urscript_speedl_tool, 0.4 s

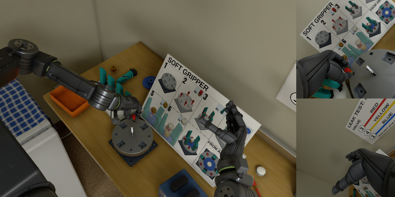R 167 554 399, -55 -17 82, 81 15 57, 81, tips 13 -10 103, 18 89 104, 3 90 105, -11 90 102, -24 88 86. L -52 893 626, 5 100 3, -86 6 -51, 7, tips 13 -28 104, 20 -48 105, 5 -48 104, -8 -35 48, -18 -34 43. Base. Camera 998, 0 78 62, 100 0 0

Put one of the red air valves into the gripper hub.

speedl(in_tool([0.000, 0.000, 0.000, 0.00, 0.00, 0.00]), a=5) # right
rq_move(0) # right
set_thumb([0.000, 0.000, 0.000]) # right
set_index([0.000, 0.000, 0.000]) # right
set_middle([0.000, 0.000, 0.000]) # right
set_ring([0.000, 0.000, 0.000]) # right
set_little([0.000, 0.000, 0.000]) # right
speedl(in_tool([-0.003, 0.000, 0.024, 0.00, 0.08, 0.00]), a=5) # left
rq_move(255) # left
set_thumb([0.000, 0.000, 0.000]) # left
set_index([0.000, 0.000, 0.000]) # left
set_middle([0.000, 0.000, 0.000]) # left
set_ring([0.000, -0.003, -0.002]) # left
set_little([-0.001, -0.003, -0.001]) # left
set_base([0.000, 0.000, 0.000])
